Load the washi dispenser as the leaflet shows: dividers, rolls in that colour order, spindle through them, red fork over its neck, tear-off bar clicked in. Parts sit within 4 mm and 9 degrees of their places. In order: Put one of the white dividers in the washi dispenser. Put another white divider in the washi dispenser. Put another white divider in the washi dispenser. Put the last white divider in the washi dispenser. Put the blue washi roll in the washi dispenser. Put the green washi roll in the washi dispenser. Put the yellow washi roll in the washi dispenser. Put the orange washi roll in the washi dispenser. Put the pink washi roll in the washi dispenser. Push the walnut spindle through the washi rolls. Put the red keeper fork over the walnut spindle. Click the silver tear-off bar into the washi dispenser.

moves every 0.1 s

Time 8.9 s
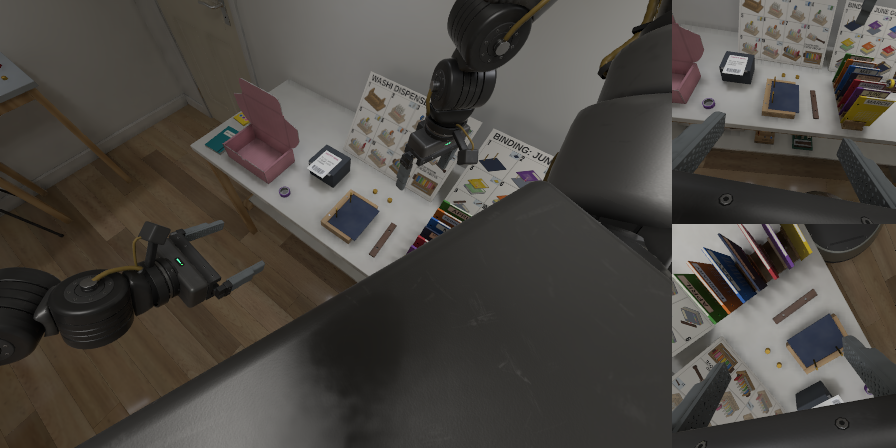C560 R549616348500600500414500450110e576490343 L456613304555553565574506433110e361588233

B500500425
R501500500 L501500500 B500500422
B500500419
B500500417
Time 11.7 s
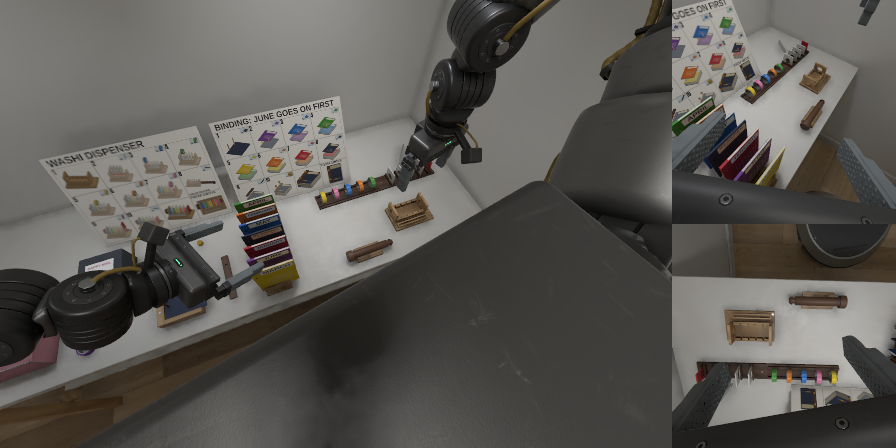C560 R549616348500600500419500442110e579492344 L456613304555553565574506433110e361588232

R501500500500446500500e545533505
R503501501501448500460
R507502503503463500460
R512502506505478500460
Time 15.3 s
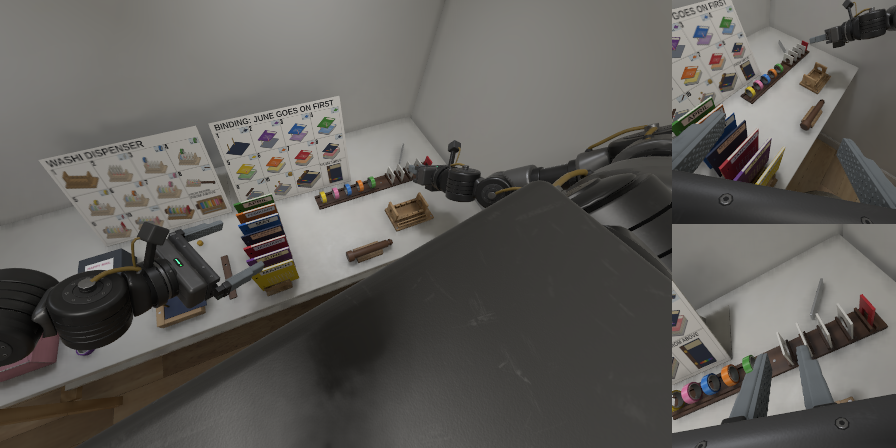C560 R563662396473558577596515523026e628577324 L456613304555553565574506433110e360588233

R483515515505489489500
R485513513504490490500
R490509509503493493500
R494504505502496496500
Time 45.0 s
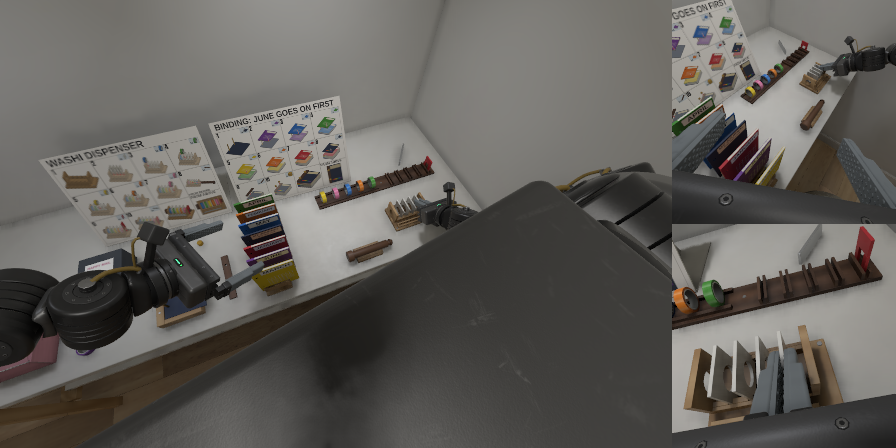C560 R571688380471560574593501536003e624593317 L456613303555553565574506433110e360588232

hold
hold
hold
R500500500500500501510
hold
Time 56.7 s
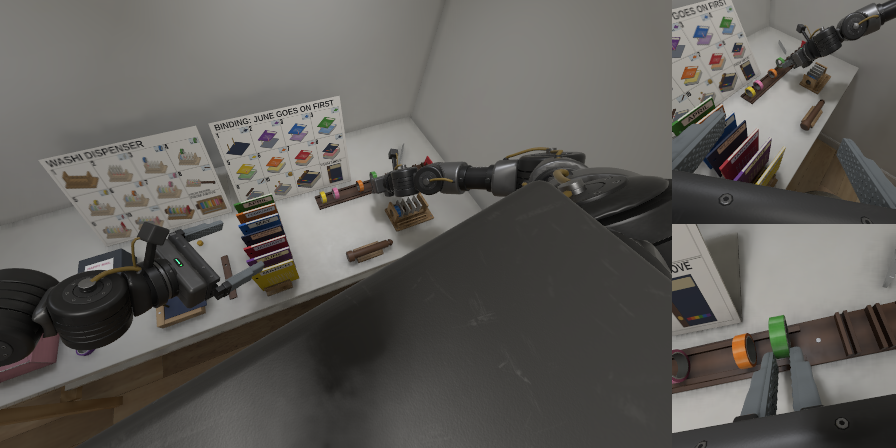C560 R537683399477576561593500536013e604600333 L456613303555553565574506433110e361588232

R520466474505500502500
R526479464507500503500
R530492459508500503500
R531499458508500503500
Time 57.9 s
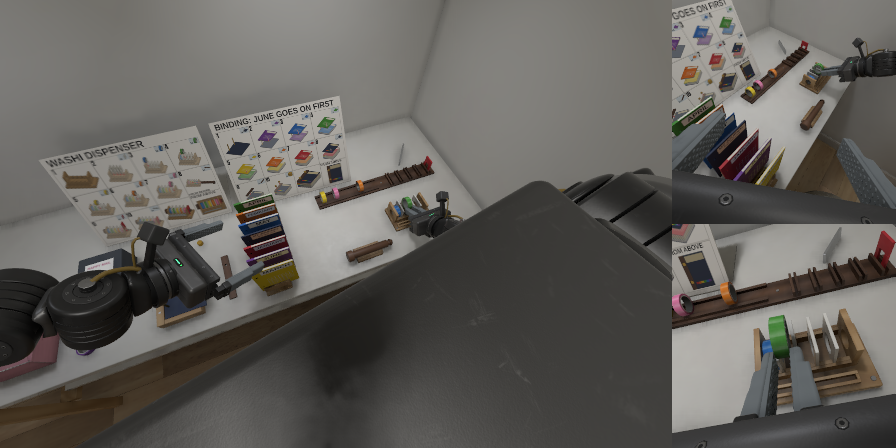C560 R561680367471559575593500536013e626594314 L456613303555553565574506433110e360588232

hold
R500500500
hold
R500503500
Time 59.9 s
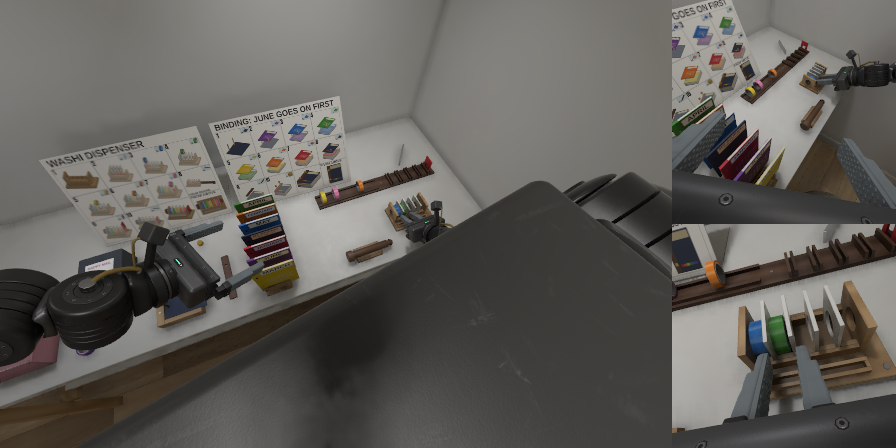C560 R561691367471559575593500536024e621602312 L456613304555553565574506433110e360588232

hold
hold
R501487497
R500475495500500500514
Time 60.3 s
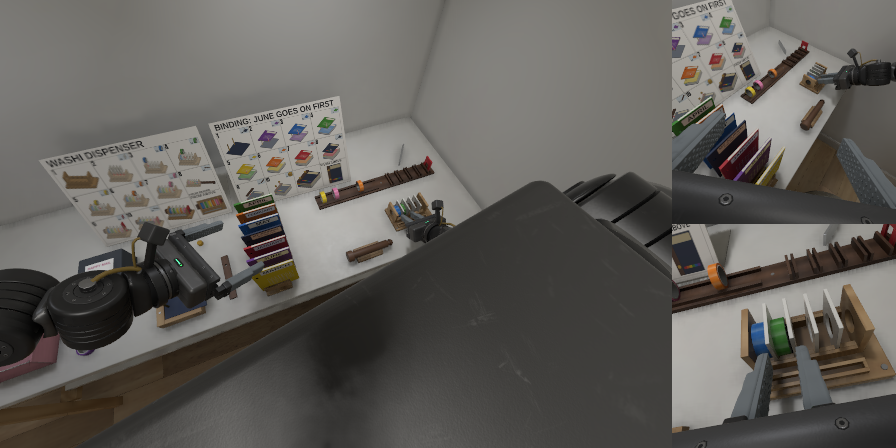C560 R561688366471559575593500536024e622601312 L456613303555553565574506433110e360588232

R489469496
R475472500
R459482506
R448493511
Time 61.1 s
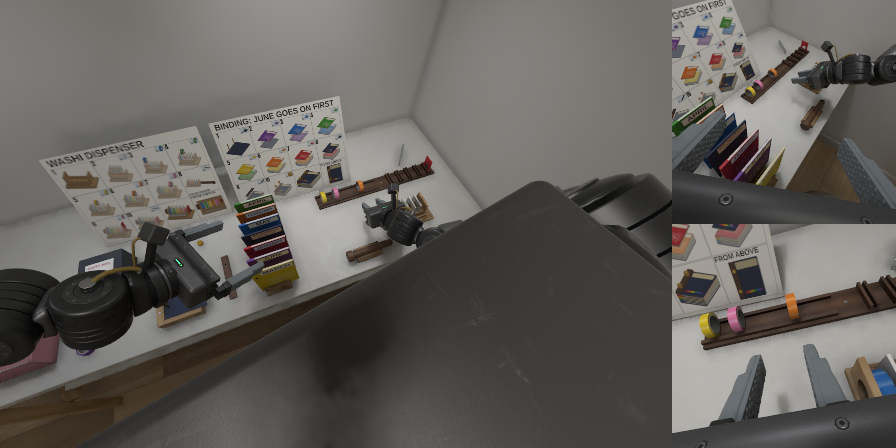C560 R526679373471560575593500536038e608611318 L456613303555553565574506433110e360588232

R443499513e456523512
R442499513499500500500
R443501513
R445504512
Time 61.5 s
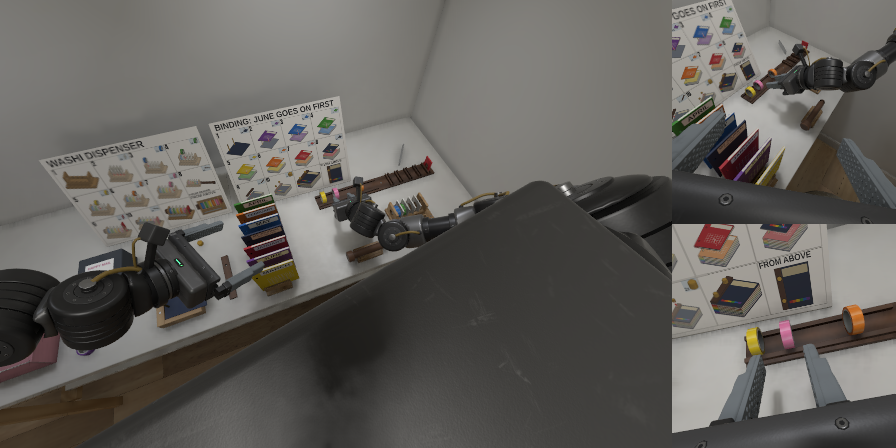C560 R503679378472560575593500535038e590620322 L456613303555553565574506433110e361588232

R457513509
R472522506
R488522502
R497514501499500500500
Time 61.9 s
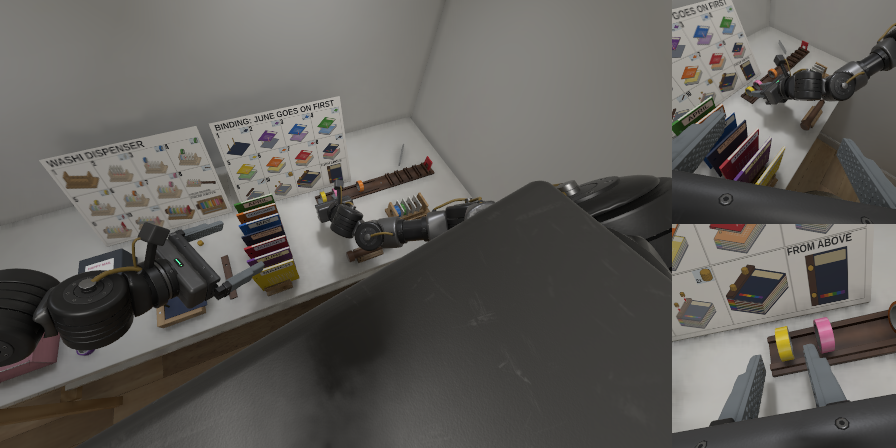C560 R492686381472560575594500535038e576625322 L456613304555553565574506433110e361588232

hold
hold
hold
R499508502
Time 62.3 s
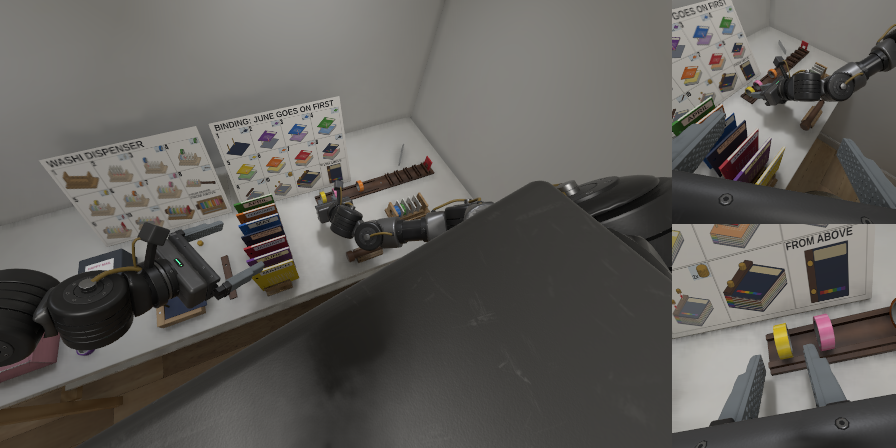C560 R492688381472561574594501535038e575626322 L456613304555553565574506433110e361588232

R498516505
R497519507500500499500
R497517507
R498510504
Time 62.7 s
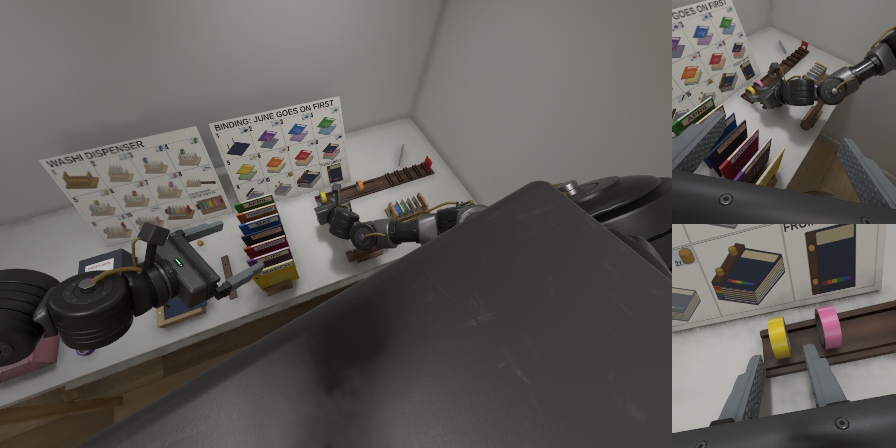C560 R491695383472561574594500535038e571627321 L456613303555553565574506433110e361588232

hold
R500500499
R501500499500500500462
hold
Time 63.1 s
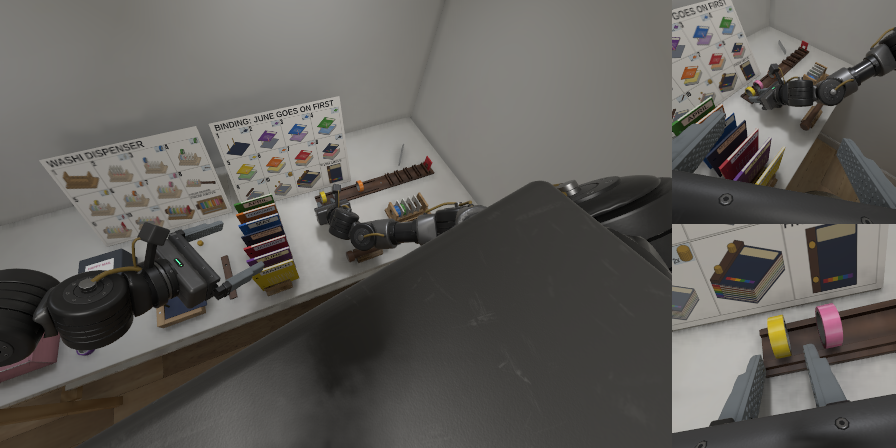C560 R491695383472561574594500535031e570627321 L456613304555553565574506433110e360588232

hold
hold
R500500500
hold
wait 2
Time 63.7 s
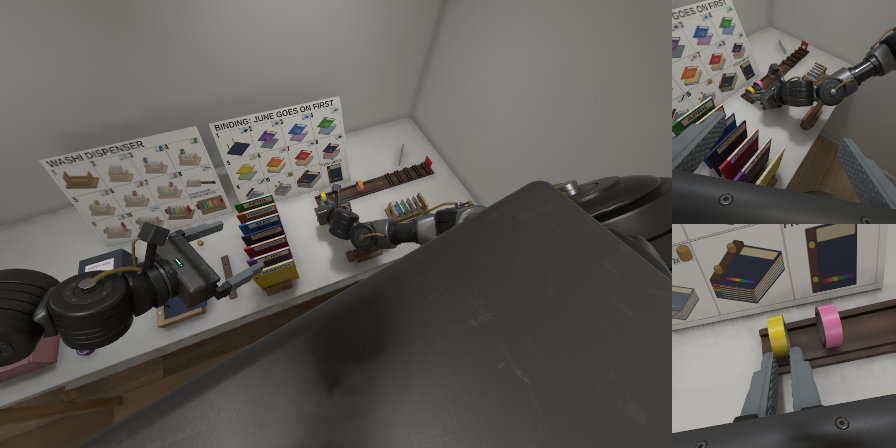C560 R491695383472561574594500535013e570627321 L456613304555553565574506433110e361588232

R500486500
R503472500
R513460498
R526457495
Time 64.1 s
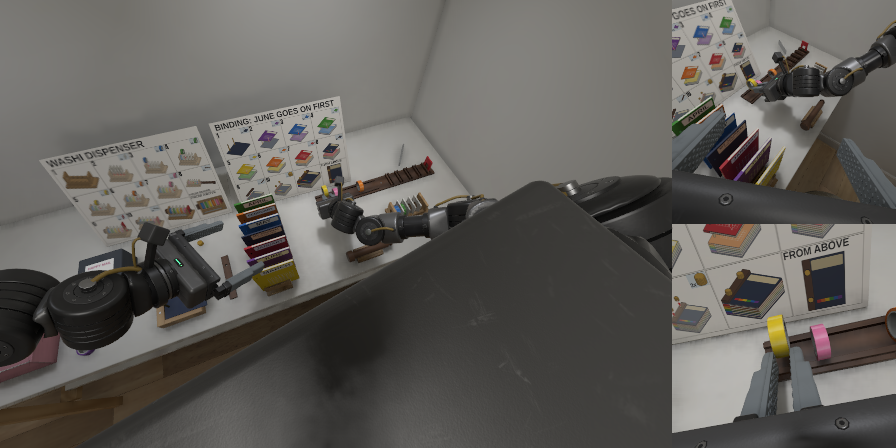C560 R495683383472561574594500535013e576624323 L456613304555553565574506433110e361588232

R541467492
R552482491501500501500
R558494490
R560499489
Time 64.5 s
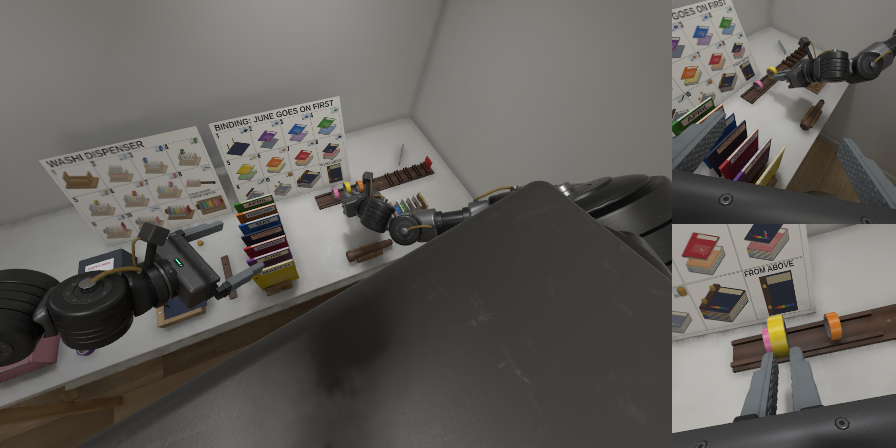C560 R515676379472561574594500535013e596616323 L456613304555553565574506433110e360588232

R560501488501500500500
R560502488
R559502488
R559501489501500500500
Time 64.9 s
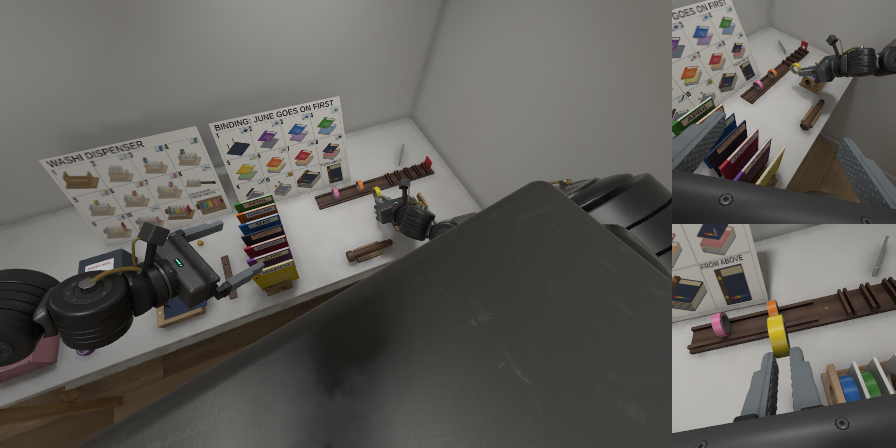C560 R539677374472560575593500535013e614605319 L456613304555553565574506433110e360588232

R559501489
R558501489501500501500
R552503490
R542505492
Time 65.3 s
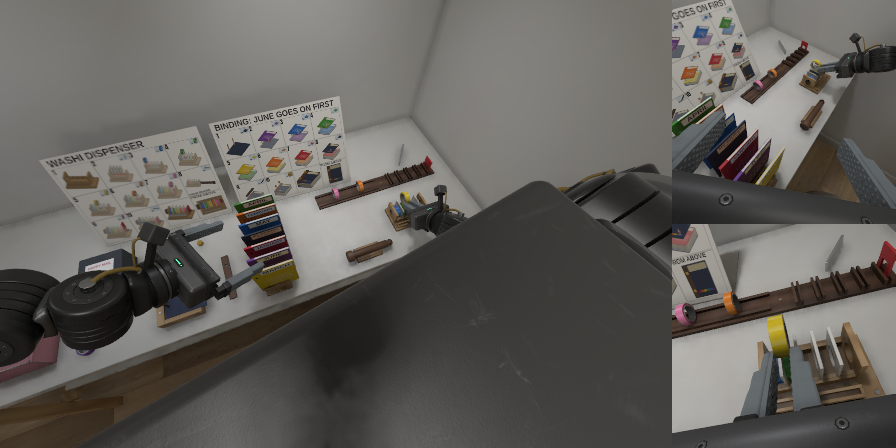C560 R561678370471559575593501536013e625593315 L456613304555553565574506433110e360588232

R526507495
R511508498
R502506499
hold
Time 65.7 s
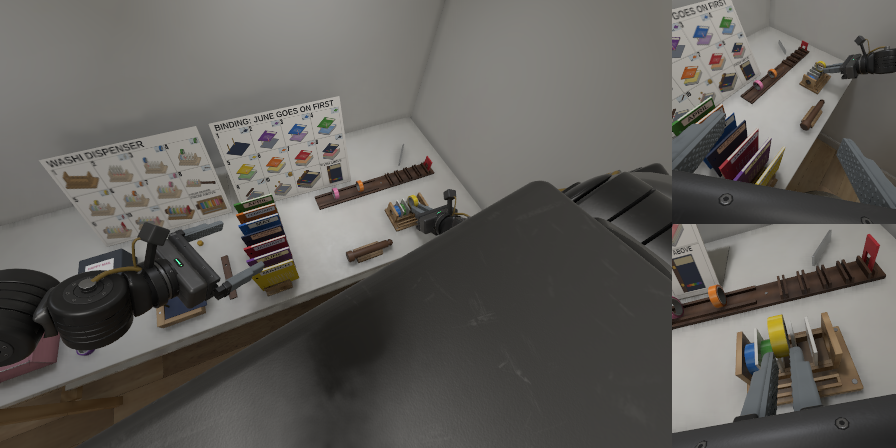C560 R566680369471559575593500536013e627591314 L456613303555553565574506433110e361588232

hold
hold
R500504500
R500510501500499500500
R499518501
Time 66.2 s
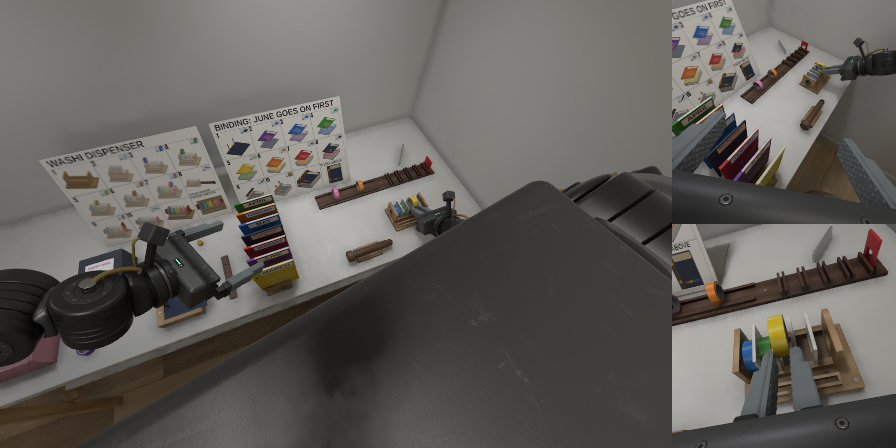C560 R566683369470559575593500536013e627593314 L456613304555553565574506433110e361588232

R500523500
R500522500
R500517501
R499510501
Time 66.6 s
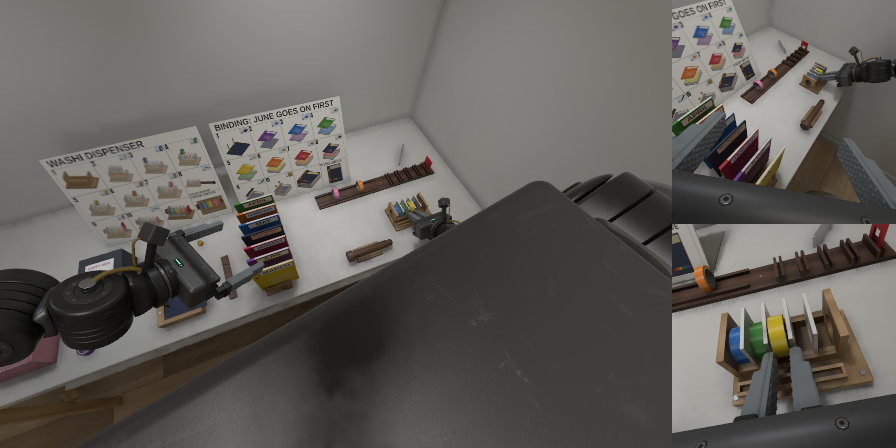C560 R566690369470559575593501536013e623599312 L456613303555553565574506433110e360588232

hold
hold
hold
R500500500500500499511
hold
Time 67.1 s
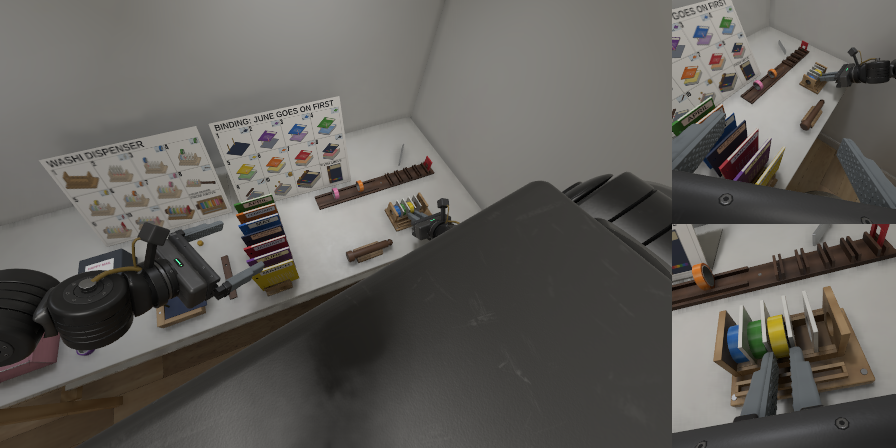C560 R566692369471559575593500536020e623600312 L456613304555553565574506433110e361588232

hold
hold
hold
hold
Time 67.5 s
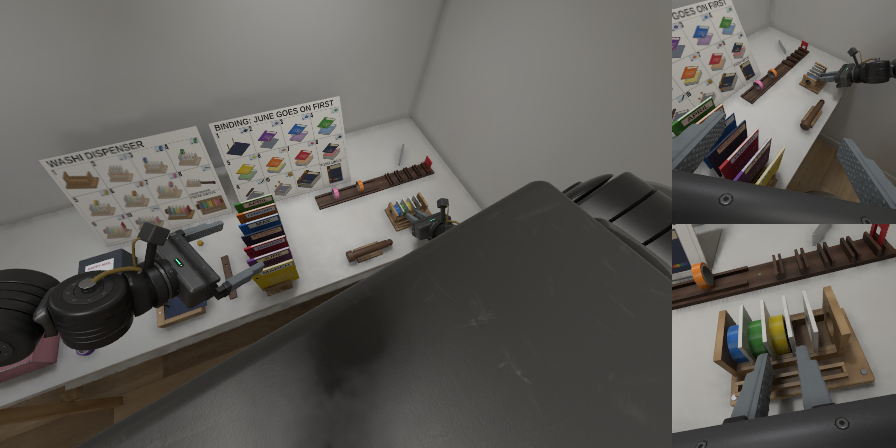C560 R566692369471559575593500536024e623600312 L456613304555553565574506433110e361588232

hold
hold
R501487497
R501474495500500500514
R492468500499500500500
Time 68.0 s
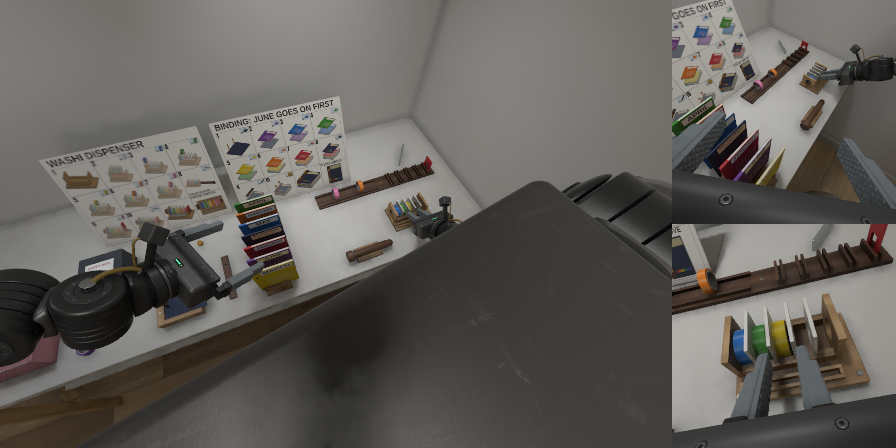C560 R566687368471559575593500536024e625596312 L456613303555553565574506433110e361588232

R478472510497500500500
R464482521496500499500
R455494529495500498500
R450500532494500498500
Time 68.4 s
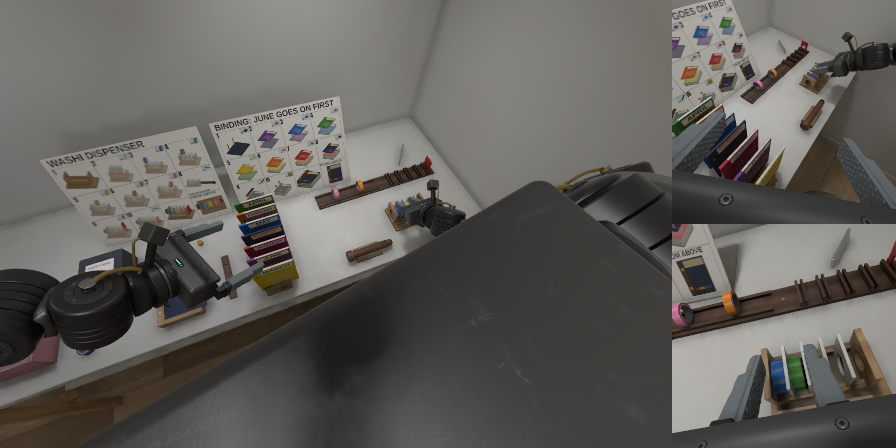C560 R554679375472563572593500536038e623594318 L456613304555553565574506433110e360588232

R450499533494500498500e471513525
R452499531494500498500
R452501531494500498500
R461510525494500498500
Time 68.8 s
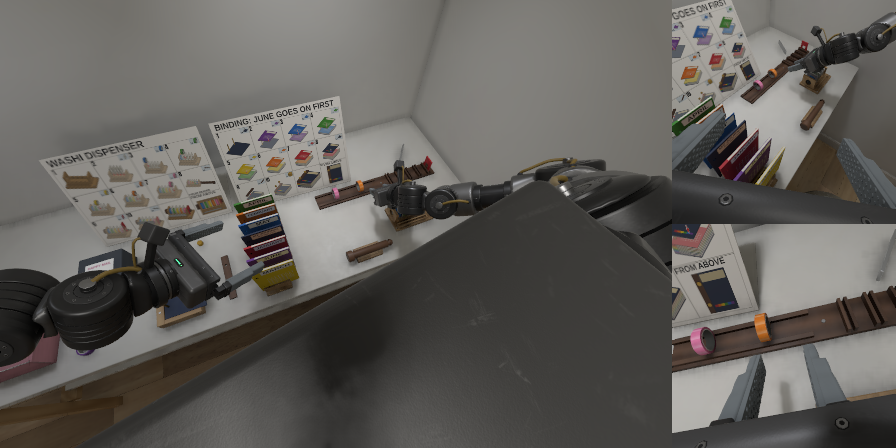C560 R534679389474569567593500536038e610600328 L456613304555553565574506433110e360588232

R472518518
R486519509498500499500
R495513502
R500505500
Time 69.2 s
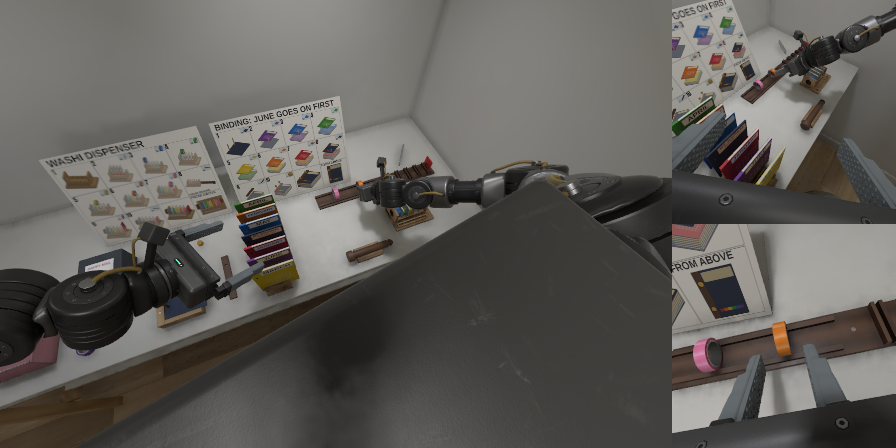C560 R526686393475572564593500536038e601606330 L456613303555553565574506433110e361588232

hold
hold
hold
R498508503
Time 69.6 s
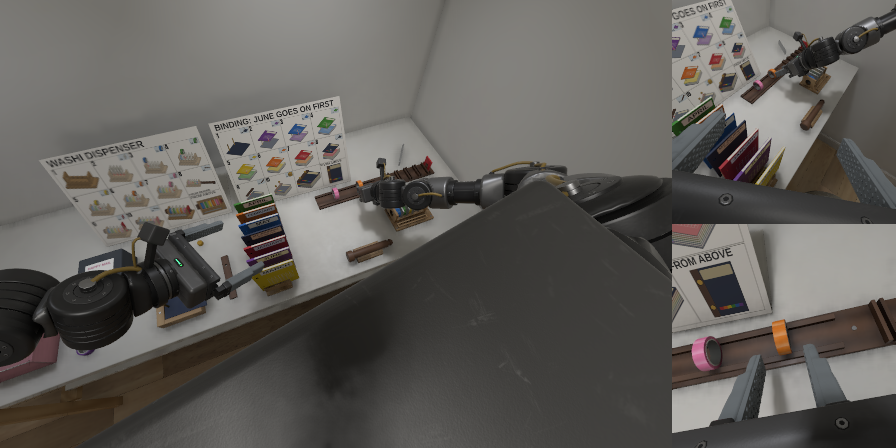C560 R526686393475572564593500536038e600606330 L456613304555553565574506433110e361588232

R497516506
R496520507499500500500
R497518506
R498511503
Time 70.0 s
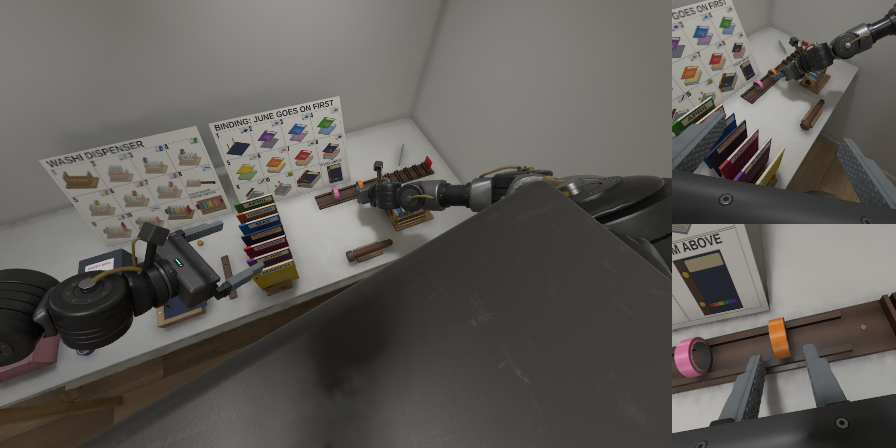C560 R525692396475573564593500536038e595610330 L456613304555553565574506433110e360588232

hold
R500500500
R500500500500501500462
hold
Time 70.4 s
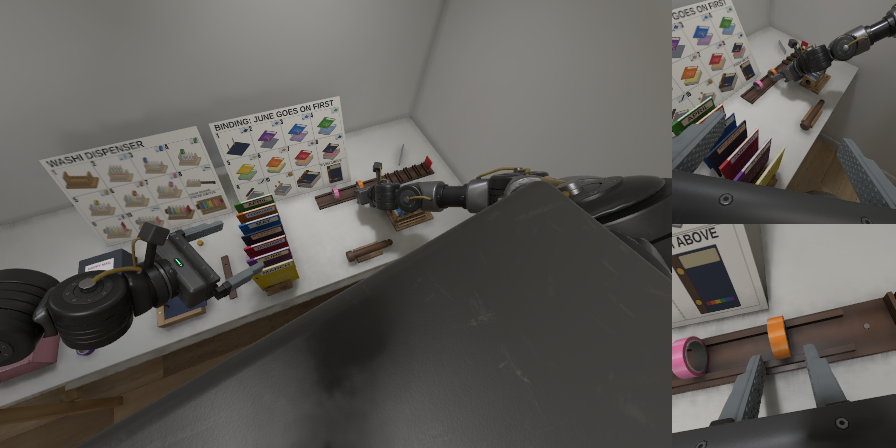C560 R525694397476573564594500535037e594611330 L456613304555553565574506433110e360588232

R500500500500500500500
hold
R500500499
hold
hold
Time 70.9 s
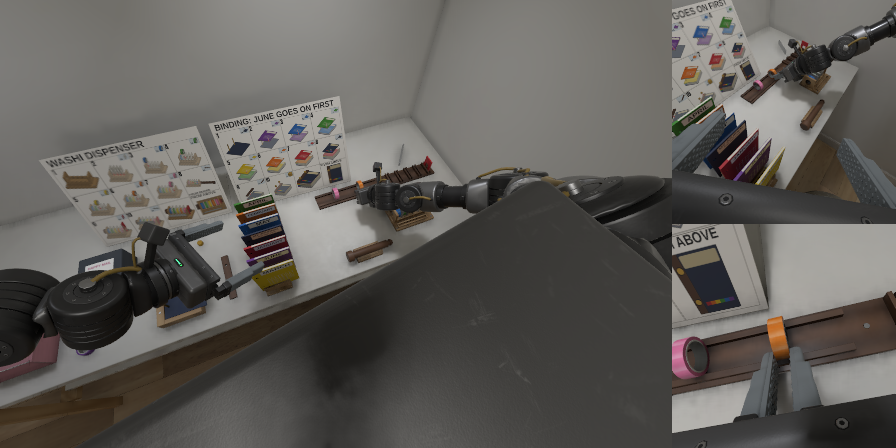C560 R525694396476573564594500535013e595611330 L456613304555553565574506433110e361588232

hold
R500488500
R502476499
R508463497501500500500
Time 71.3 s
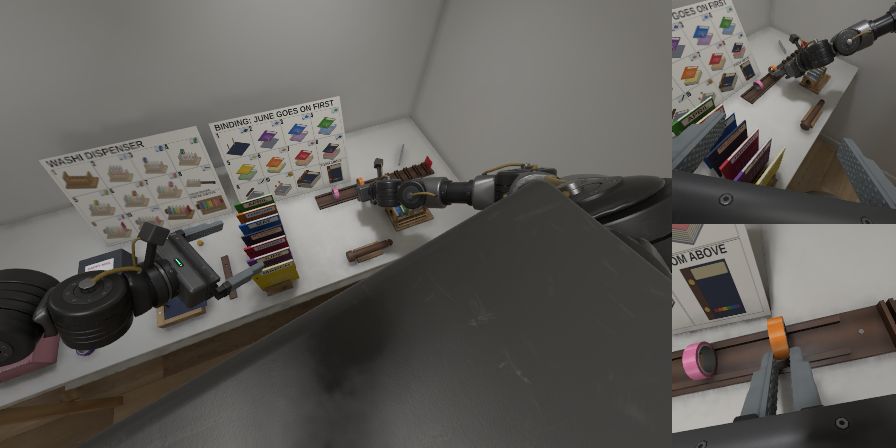C560 R525688396476573564594500535013e597608331 L456613303555553565574506433110e361588232

R516459491502500500500
R528466485503500501500
R538479479504500502500
R545491476505500502500
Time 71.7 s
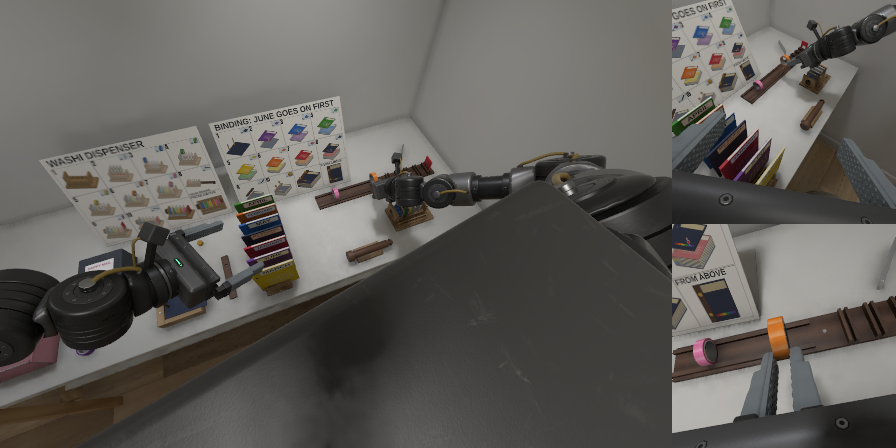C560 R537676389475570567594500535013e611598329 L456613304555553565574506433110e361588232

R547498474505500502500
R548502474506500502500
R547502475506500502500
R546502475506500502500
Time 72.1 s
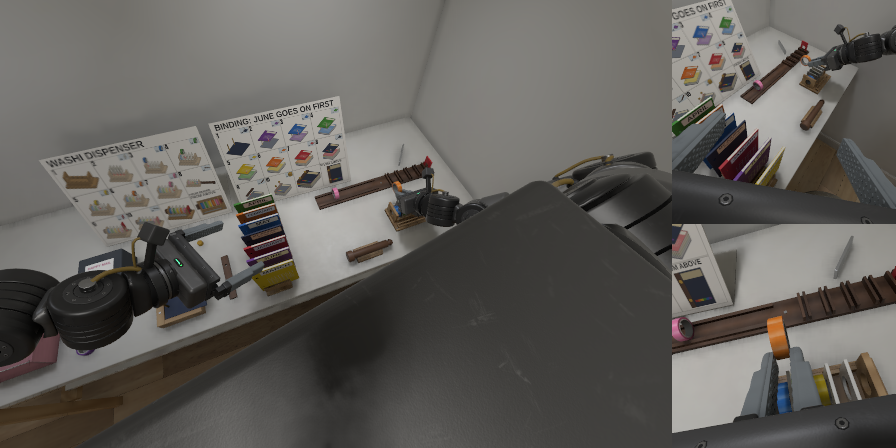C560 R556676379473564572594500535013e623591321 L456613304555553565574506433110e360588232

R545503475505500502500
R540505478505500501500
R531507483504500501500
R517508491
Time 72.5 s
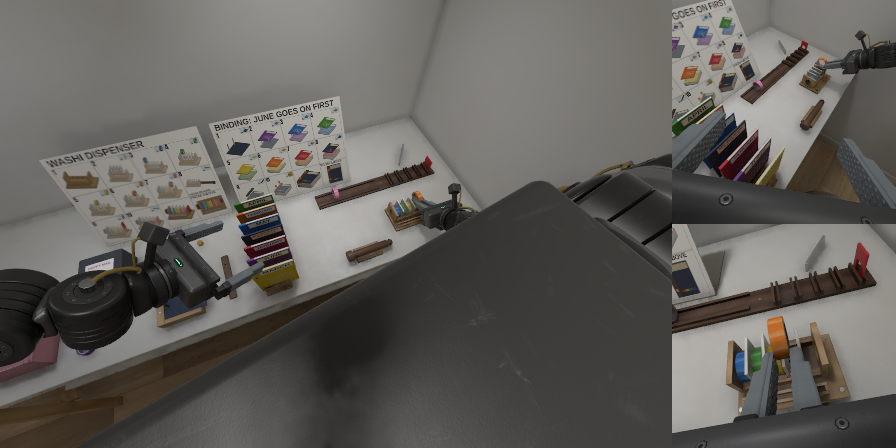C560 R570678371471559575593500535013e629587316 L456613304555553565574506433110e360588232

R506508497501500500500
hold
hold
hold
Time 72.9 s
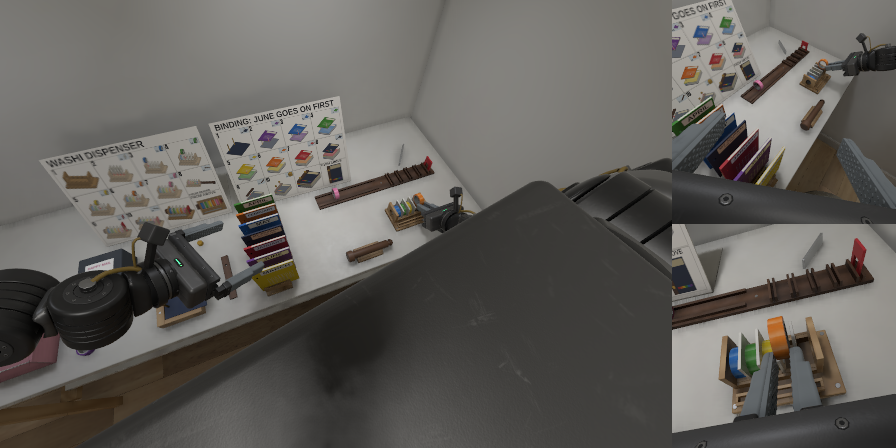C560 R571680371471559576593500535013e629589314 L456613303555553565574506433110e361588232

hold
R501505499
R502510499
R501518500
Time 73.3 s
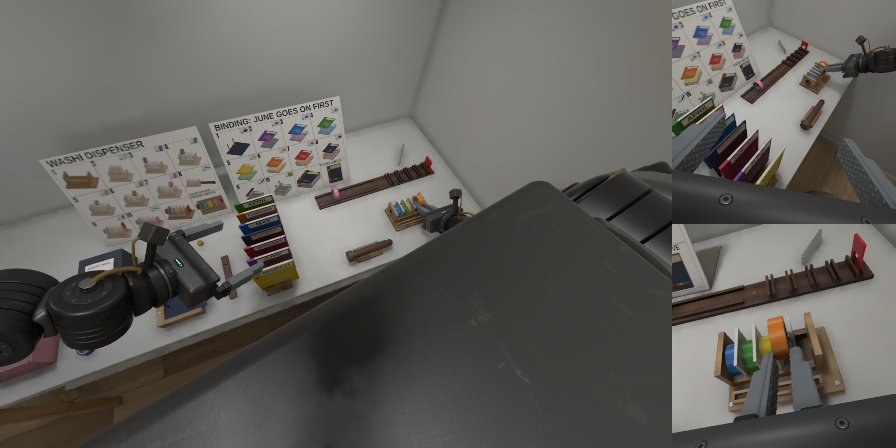C560 R572683371471559576593500536013e628590314 L456613304555553565574506433110e361588232

R500522500
R500522501
R500518501
R500510501
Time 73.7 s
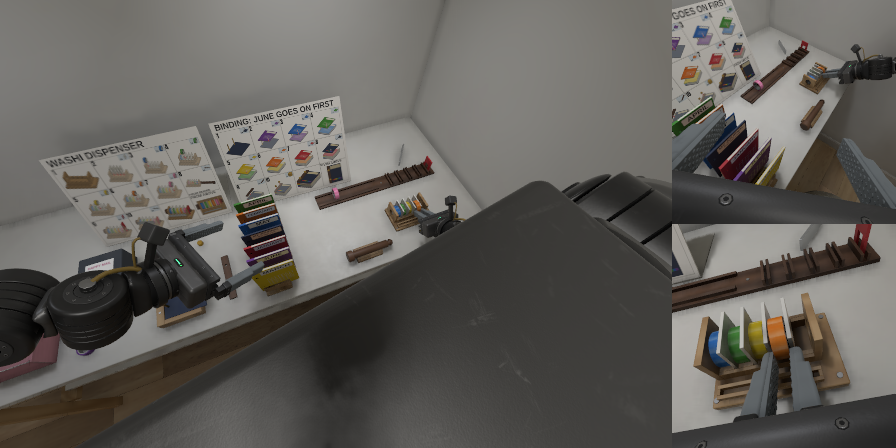C560 R571691371471559575593500536013e625597312 L456613303555553565574506433110e360588232

R500503500
hold
hold
R500500500500499500511
hold
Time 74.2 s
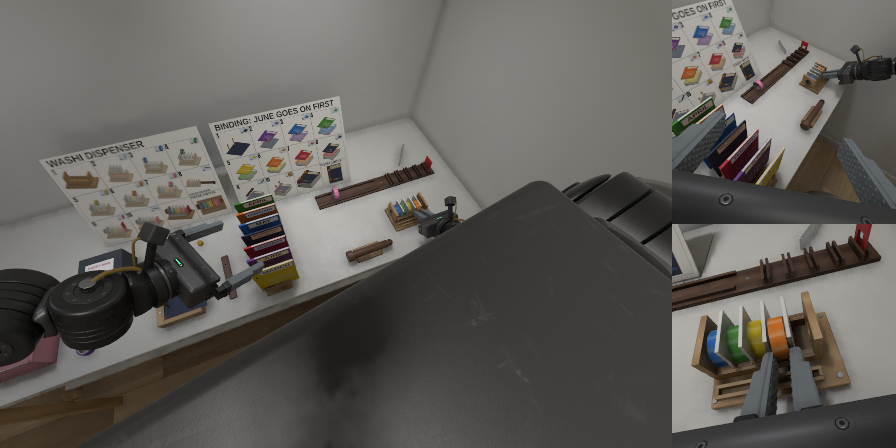C560 R572691371471559575593500536019e625597312 L456613304555553565574506433110e360588232

hold
hold
hold
hold
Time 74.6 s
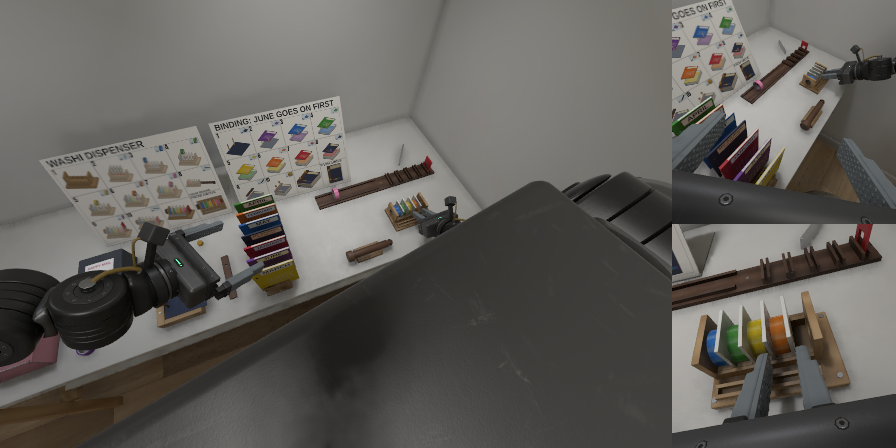C560 R572691371471559575593500536024e625597312 L456613304555553565574506433110e360588232

R501487497
R500475495500500500514
R490468496
R475472500
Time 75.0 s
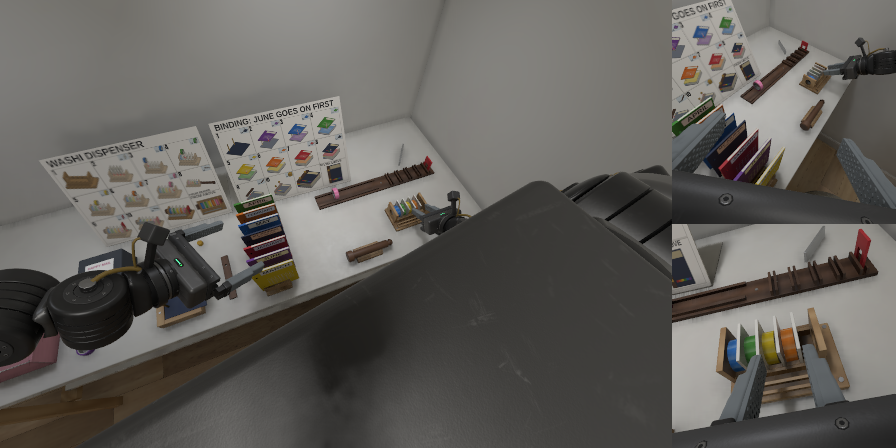C560 R570683370471559575593500536037e627592313 L456613304555553565574506433110e360588232

R459482507499500500500
R449493512e481519511
R443499514
R441500514499500500500
